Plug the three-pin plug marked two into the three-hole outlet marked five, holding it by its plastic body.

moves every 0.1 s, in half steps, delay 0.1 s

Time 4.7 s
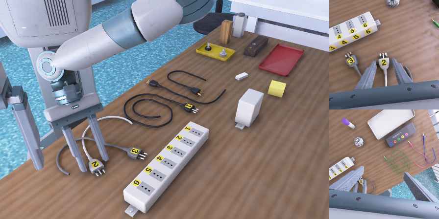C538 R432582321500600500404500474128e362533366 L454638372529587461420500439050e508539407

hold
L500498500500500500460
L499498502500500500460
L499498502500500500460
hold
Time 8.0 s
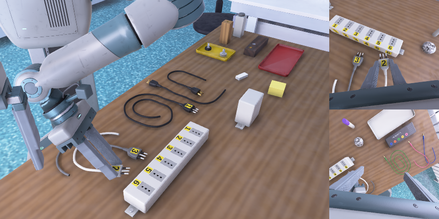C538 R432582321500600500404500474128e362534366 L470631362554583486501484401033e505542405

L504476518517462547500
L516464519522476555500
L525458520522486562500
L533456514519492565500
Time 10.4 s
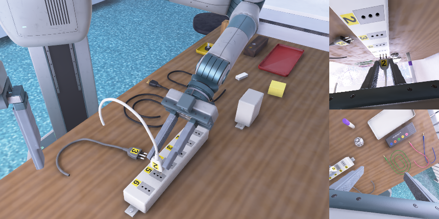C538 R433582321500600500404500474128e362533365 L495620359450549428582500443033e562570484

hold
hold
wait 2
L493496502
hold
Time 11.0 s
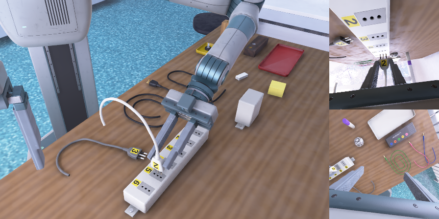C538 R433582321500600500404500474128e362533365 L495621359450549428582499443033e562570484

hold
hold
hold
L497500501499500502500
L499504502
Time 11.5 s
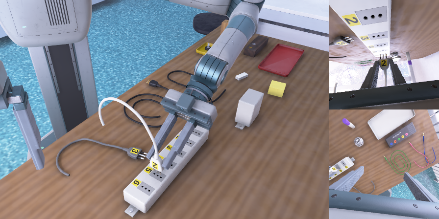C538 R433582321500600500404500474128e362533365 L494620359450549428582499443033e562570484

L499508502500498504500
L499510502
L499510502
L497510503
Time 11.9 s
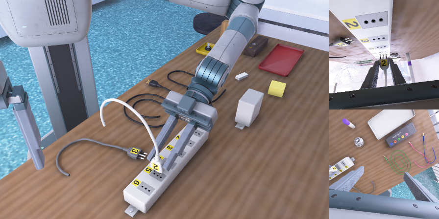C538 R433582321500600500404500474128e362533365 L495622359450548428583501444033e562571484

L497510503
L495510502
L497512501
L496512500
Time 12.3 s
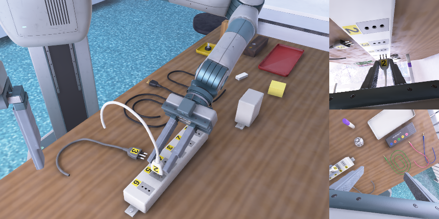C538 R433582321500600500404500474128e362533365 L495624359450547427583501444033e562571484

L495514502
L495516502
L495520502503500497500
L496522500
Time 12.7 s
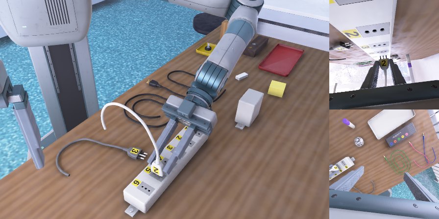C538 R432582321500600500404500474128e362533365 L495626359450547427583501444033e562572484

L496520500505500498500
L495520502505500498500
L495524502
L495528502
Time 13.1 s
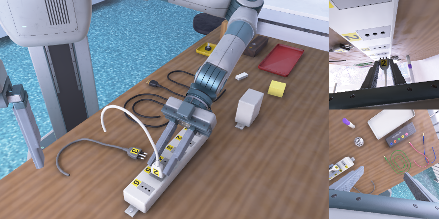C538 R432582321500600500404500474128e362533365 L495626359451548427583500444033e561573483

L497530503
L497528503507500498500
hold
hold
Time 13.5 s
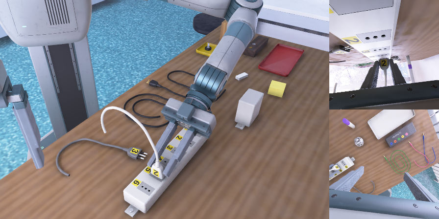C538 R432582321500600500404500474128e362533365 L495628359451548427583500444033e561573483

L495520502
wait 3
L495514502505500498500
L497506503503500499500
L497500503502500501500
L497496503
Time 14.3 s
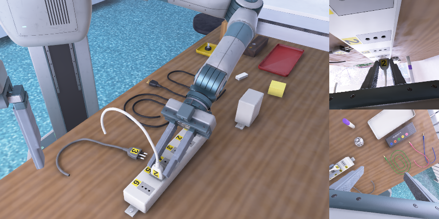C538 R433582321500600500404500474128e362533365 L495628359451548427583500444033e561573483

L497492503499502502500
L495490502
hold
hold
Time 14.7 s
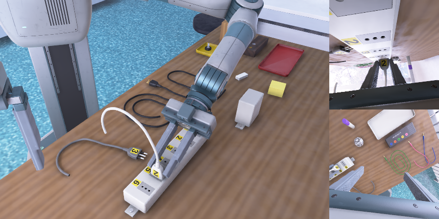C538 R432582321500600500404500474128e362533365 L495628359450547428582501443033e561573483

hold
L497496503500500500500
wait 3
L497496503500500500523
hold
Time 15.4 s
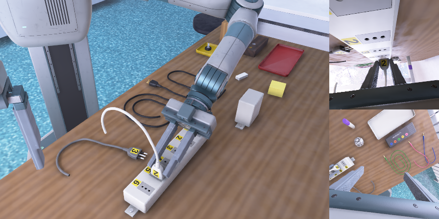C538 R433582321500600500404500474128e362533365 L495627359450547428583501444044e561573483

hold
hold
L499498504500500500519
L502488511
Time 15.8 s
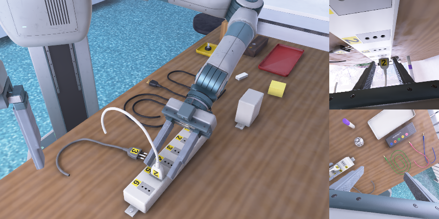C538 R433582321500600500404500474128e362533365 L495627359450547428582501443075e561573484

L511474523
L521460536
L527444547
L535428556
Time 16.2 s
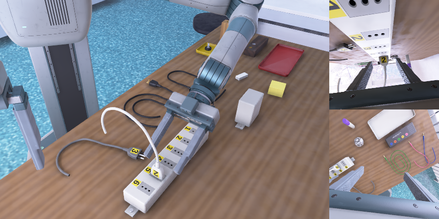C538 R433582321500600500404500474128e362533365 L498622364450547427583501444075e563570489

L537414561499500502500
L537404561
L532404557
L529410549
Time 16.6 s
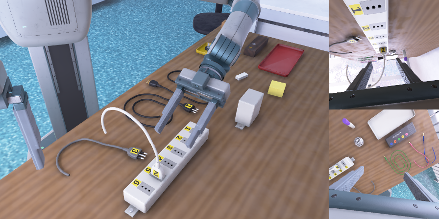C538 R432582321500600500404500474128e362533365 L504610372450547427583501444075e564565499

L522422538
L515438529
L508456520
L504474512
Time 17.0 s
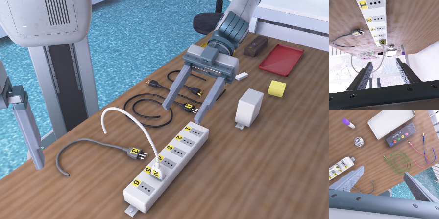C538 R433582321500600500404500474128e362533365 L508597378450547427583501444075e564558509

hold
hold
hold
hold
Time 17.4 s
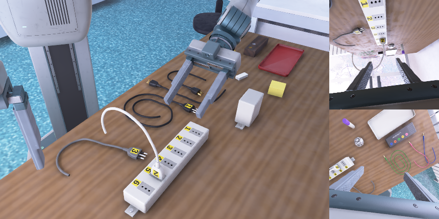C538 R433582321500600500404500474128e362533365 L508596379450547427583501444075e564558510

hold
hold
hold
hold
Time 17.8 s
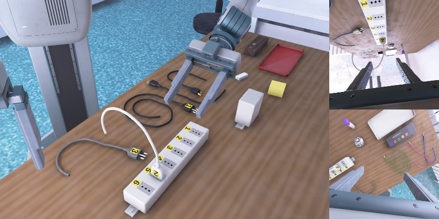C538 R433582321500600500404500474128e362533365 L508596379450547427583501444075e564558510

hold
hold
hold
hold
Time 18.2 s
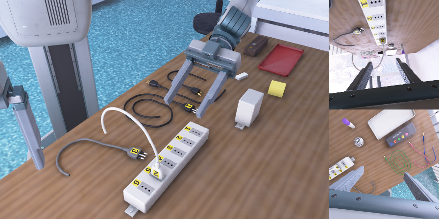C538 R433582321500600500404500474128e362533365 L508596379450547427583501444075e564558510

done
